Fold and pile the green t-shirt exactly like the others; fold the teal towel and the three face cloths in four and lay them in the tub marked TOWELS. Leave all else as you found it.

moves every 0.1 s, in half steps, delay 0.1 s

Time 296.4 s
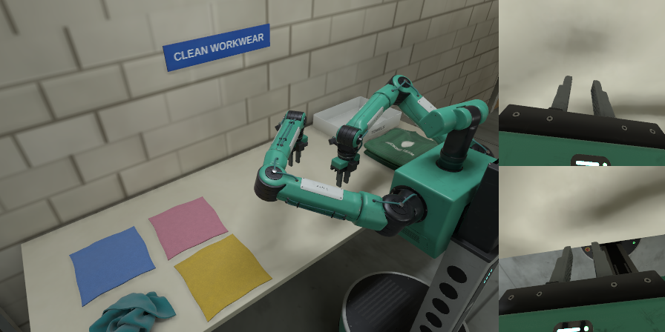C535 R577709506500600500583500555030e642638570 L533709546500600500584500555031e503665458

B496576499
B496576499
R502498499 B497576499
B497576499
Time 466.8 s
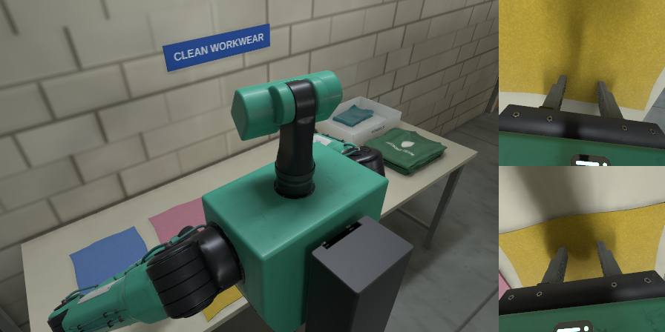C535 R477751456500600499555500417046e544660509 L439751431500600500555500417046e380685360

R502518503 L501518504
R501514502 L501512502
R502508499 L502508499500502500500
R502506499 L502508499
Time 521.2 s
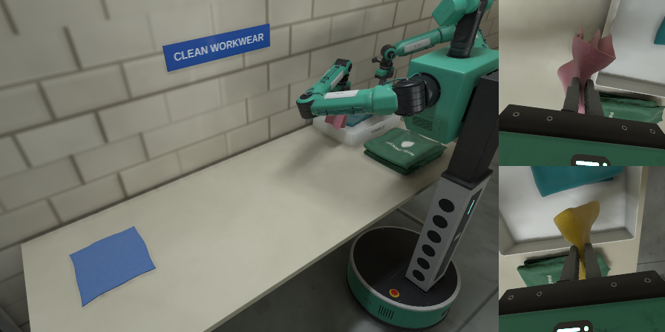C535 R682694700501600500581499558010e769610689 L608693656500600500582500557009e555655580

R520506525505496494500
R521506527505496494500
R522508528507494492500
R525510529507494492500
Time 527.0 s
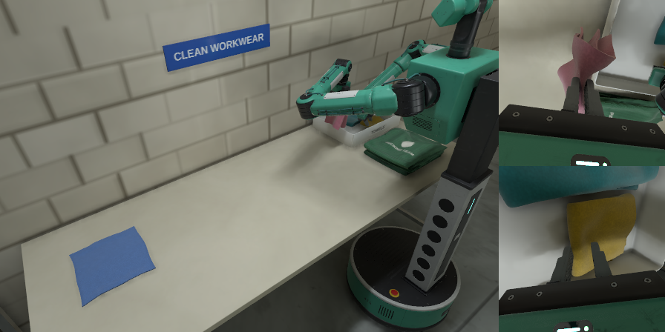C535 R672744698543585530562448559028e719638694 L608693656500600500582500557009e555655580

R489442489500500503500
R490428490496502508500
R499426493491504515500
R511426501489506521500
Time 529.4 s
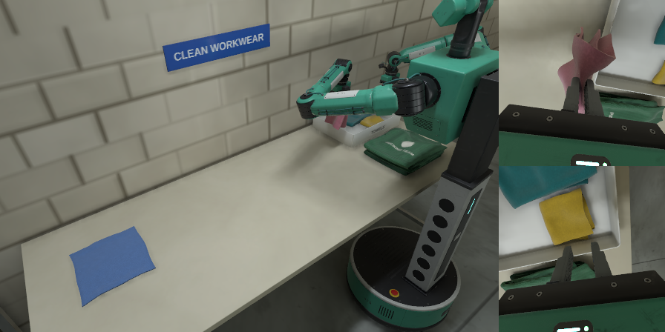C535 R694706709500600500586500550028e779621686 L608693656500600500582500557009e555655580

hold
hold
hold
hold
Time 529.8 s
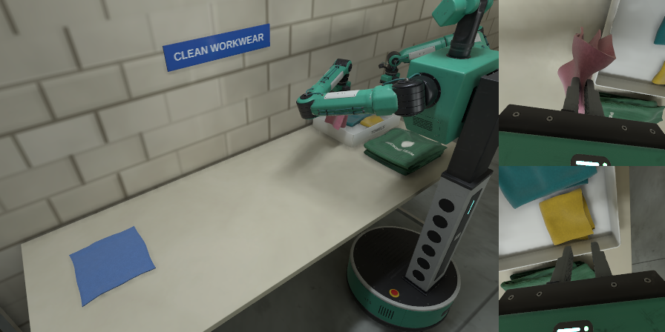C535 R694706709500600500586500550028e779621686 L608693656500600500582500557009e555655580

hold
hold
hold
hold
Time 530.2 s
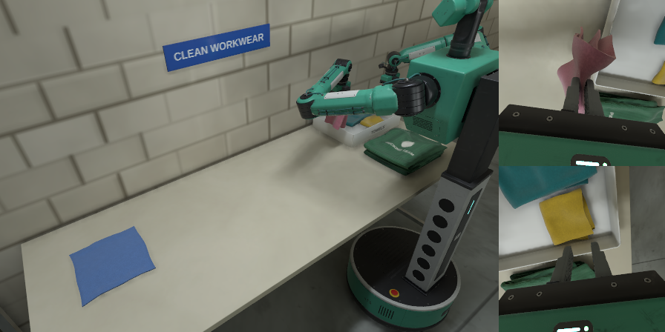C535 R694706709500600500586500550028e779621686 L608693656500600500582500557009e555655580

hold
hold
hold
hold
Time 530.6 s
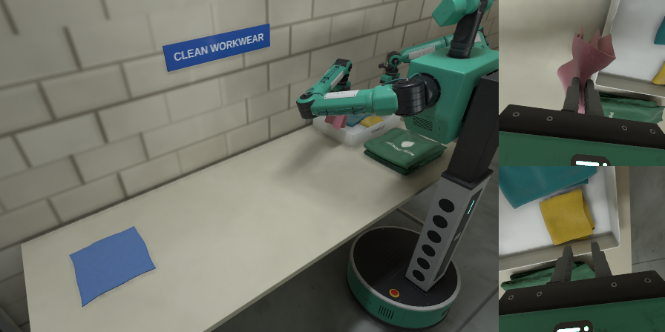C535 R694706709500600500586500550028e779621686 L608693656500600500582500557009e555655580

hold
hold
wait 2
R502498493500504500500 L502498506501508502500
R505498486500510500500 L502498516501514502500
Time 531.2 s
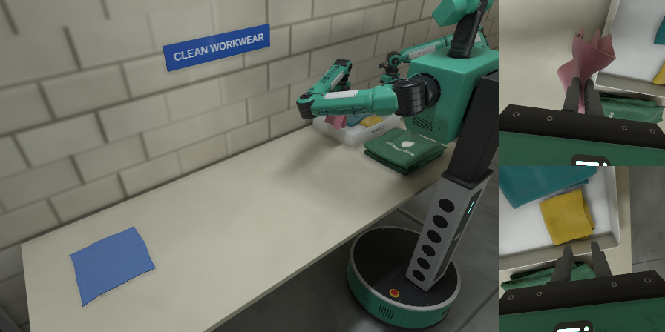C535 R694706709500600500587500550028e779621686 L608693656500600500583500556009e555655580

R507500482500514500500 L504496522501518502500
R507500482500514500500 L506496524501522502500
R507500482500514500500 L505496526502524503500
R507498479500516500500 L504498528502524503500
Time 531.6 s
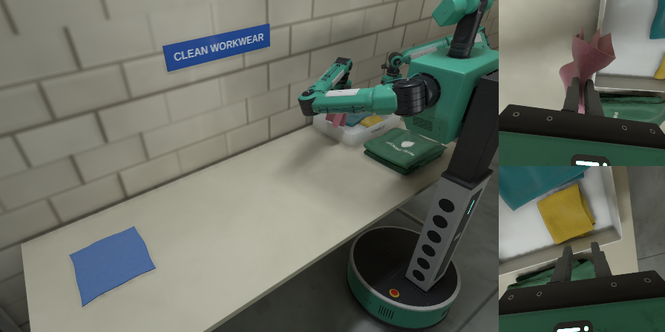C535 R696706706500600500591500541028e781621685 L609693661499600501590501544009e558653583

R508498478500518500500 L506498531502526503500
R510500477500518500500 L506496534502528503500
R509500475500520500500 L507496535502530503500
R509500475500520500500 L505496536502532503500
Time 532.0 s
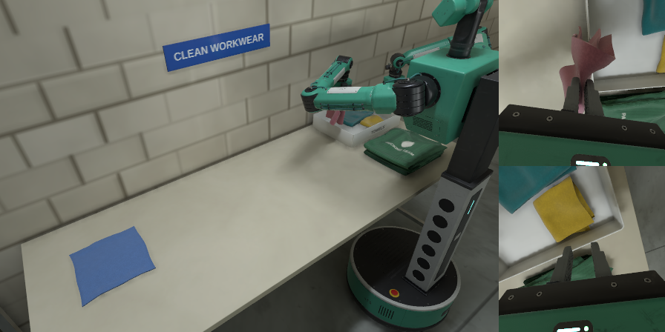C535 R698707701500600500596500529028e783622684 L610693669497600503597503526009e561651589

R510500474500520500500 L505496536502534503500
R510500474500522500500 L504498538502534503500
R512500473500524500500 L505498539502534503500
R512500473500524500500 L503498540502534503500
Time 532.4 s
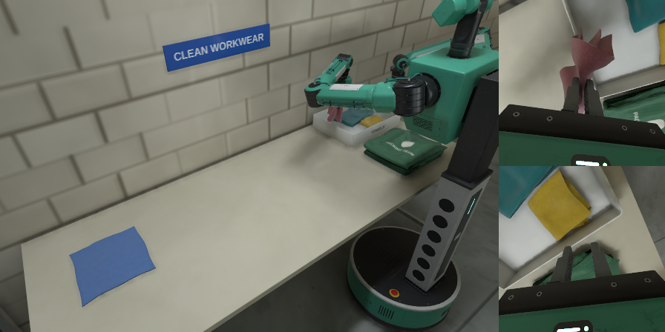C535 R700707697500600500599500513028e786622682 L611693678495600504600505502009e566649594

R511500471500522500500e505496496 L503498540504536505500e525478529
R511500471500522500500 L502500542504536505500e526480528
R511500471500524500500 L499500538502536506500
R511502471500524500500 L499502538502536506500
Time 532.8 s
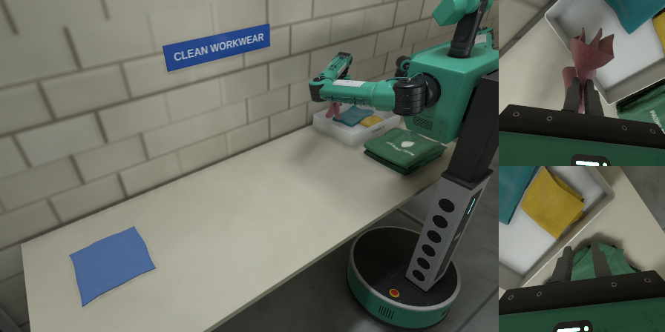C535 R702708691500600500600500495028e789622681 L612693687494600507597508476009e571645600

R509502473500522500500 L499500538503536508500
R510500474500522500500 L498502537503536508500
R512500473500524500500 L497504535503536508500
R511500471500522500500 L494504535502534506500
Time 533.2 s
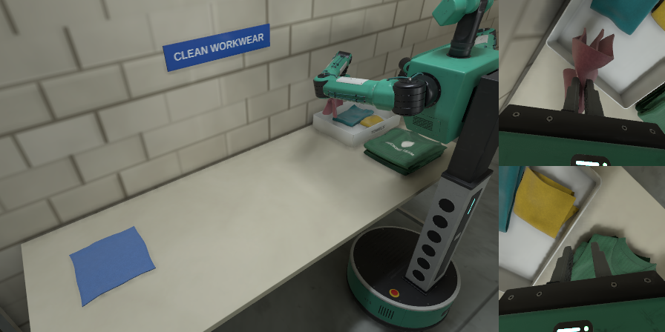C535 R705708686500600500598500478028e791623679 L612694696491599511587513452009e577643605

R510500474500520500500 L496506534502532506500
R509500475500520500500 L495508532503532508500
R509500475500520500500 L495512532503530508500
R509500475500520500500 L493516531503528508500
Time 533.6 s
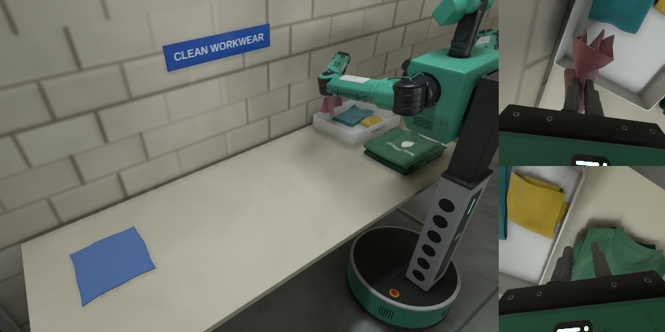C535 R707709681500600500593500463028e794624677 L611696704489598514572518433009e582642608

R508500478500518500500 L494524528506524508500
R508500481500516500500 L492532526506520508500
R507500479500516500500 L492540522506514508500
R508500481500514500500 L491544517508510507500
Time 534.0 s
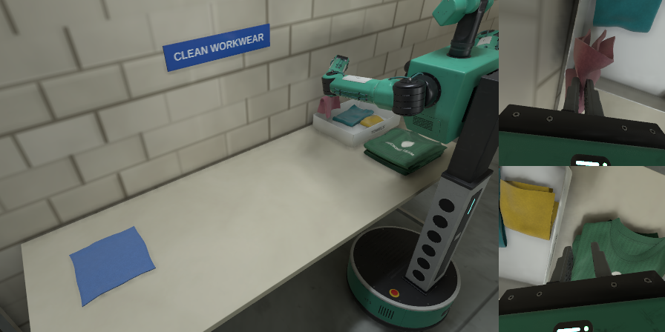C535 R709709677500600500587500451028e796625676 L610703711486597519559523423009e587643611

R507500482500512500500 L491544515506506505500
R503498485500512500500 L493540511505504504500e521514507
R503498490 L495524504
hold
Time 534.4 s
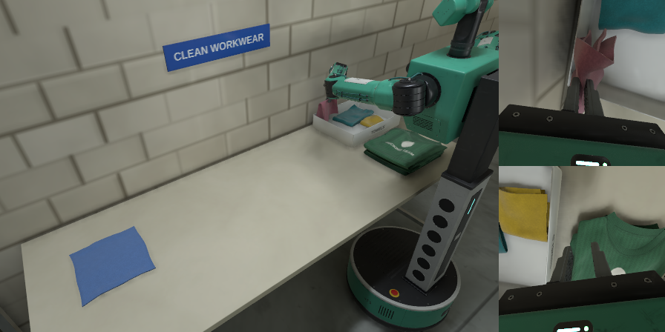C535 R710710674500600500582500443028e798626675 L608712714484596523555529422009e591648612

L500496497501500502500
hold
hold
hold
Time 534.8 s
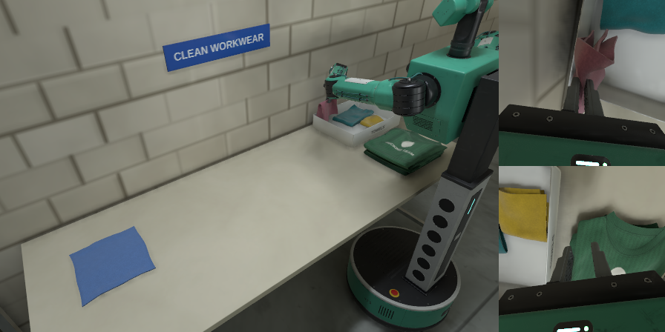C535 R710709674500600500582500443028e798625675 L608712715483596524555529422009e591648612

hold
hold
hold
hold
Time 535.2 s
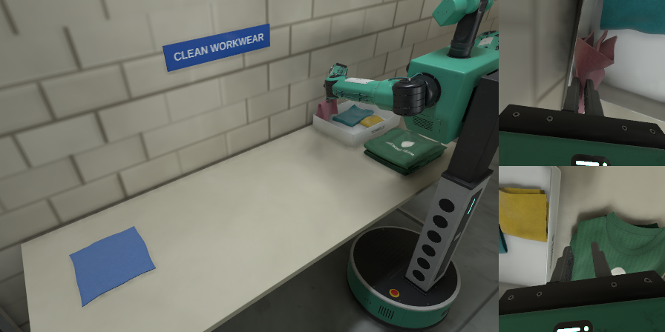C535 R710709674500600500582500443028e798625675 L608712715483596524555529422009e591648612

L502504496504502502500
L502510496506502505500
L502512496508502507500
L503512498509500505500
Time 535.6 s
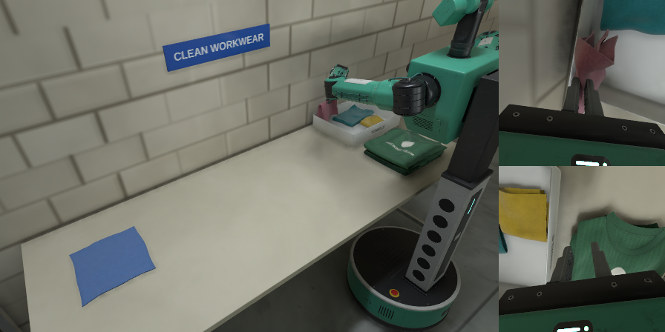C535 R710709674500600500582500443028e798625675 L608714715481595526554532423009e590648611

L504516499511500507500
L504518499512500509500
L504520499512500509500
L505522496512500509500
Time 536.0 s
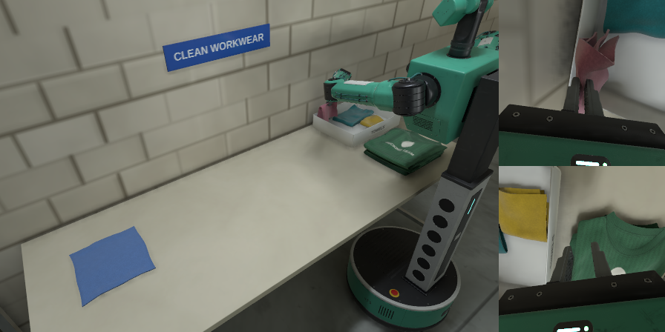C535 R710709674500600500582500443028e798625675 L609718715476591533553541425009e590651610

L508526494511502507500
L507532489509502505500
L513532477506500505500
L518528468
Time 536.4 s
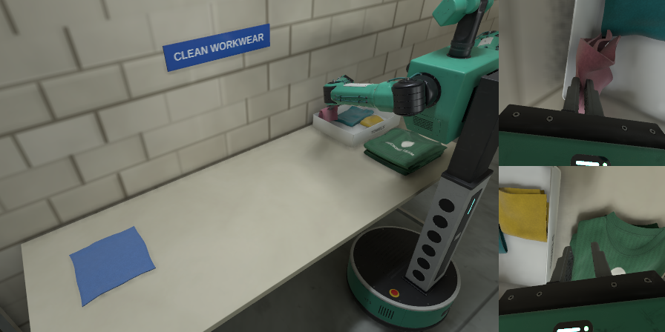C535 R710709674500600500582500443028e798625675 L611725714473588539550548428009e589655609

L520526464504500502500
L521528461e490512490
L521528461e494514492
L520528464501500502500e498518491
